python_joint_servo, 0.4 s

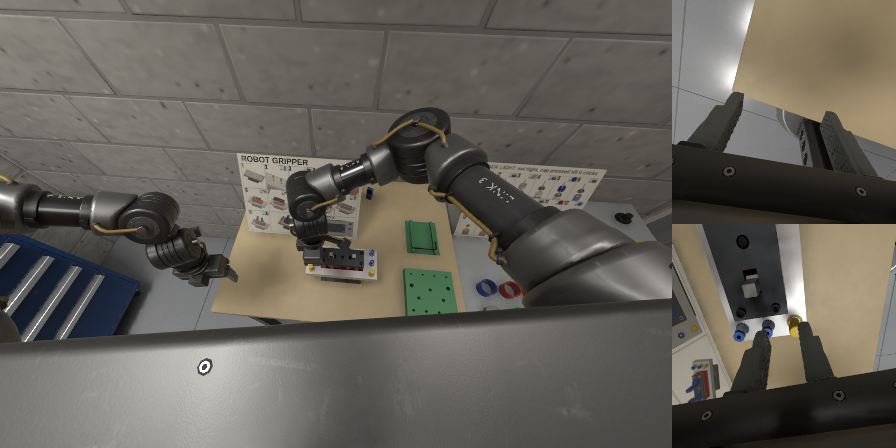R joints 79 -9 -114 91 -67 -11 103, 390 41 137, 0 1 -100, -100 7 0, 28. L joints 82 49 -122 127 -61 -27 -17, 335 318 150, 0 -1 -100, 0 -100 1, 76. Torso joints 913. Base. Camera 117 -2 793, 51 -3 -86, -6 -100 0
right.servo_j([1.375, -0.155, -1.996, 1.584, -1.169, -0.195, 1.806])
right.gripper.move(0.028)
left.servo_j([1.423, 0.856, -2.133, 2.225, -1.058, -0.469, -0.300])
left.gripper.move(0.076)
torso.move(0.913)
base.move(0.000, 0.000, 0.000)

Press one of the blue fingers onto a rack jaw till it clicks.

right.servo_j([1.510, 0.104, -2.021, 1.738, -1.092, -0.095, 1.291])
left.servo_j([1.423, 0.858, -2.133, 2.225, -1.057, -0.471, -0.302])
